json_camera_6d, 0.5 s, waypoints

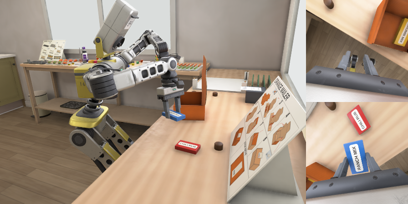R 86 50 943, 13 97 21, -79 23 -57, 50. L 99 -127 1364, 22 93 30, -12 33 -93, 40. Base. Camera 466, -4 -94 -33
{"right": {"position": [0.086, 0.050, 0.943], "rotation": [0.606, 0.095, -0.790, -0.786, 0.229, -0.575], "gripper": 0.050}, "left": {"position": [0.099, -0.127, 1.364], "rotation": [0.969, -0.165, -0.183, -0.120, 0.334, -0.935], "gripper": 0.040}, "base": [0.000, 0.000, 0.000]}

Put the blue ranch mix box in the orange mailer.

{"right": {"position": [0.151, -0.026, 1.112], "rotation": [0.880, -0.025, -0.474, -0.443, 0.313, -0.840], "gripper": 0.048}, "left": {"position": [0.099, -0.127, 1.364], "rotation": [0.969, -0.165, -0.183, -0.120, 0.333, -0.935], "gripper": 0.040}, "base": [0.000, 0.000, 0.000]}
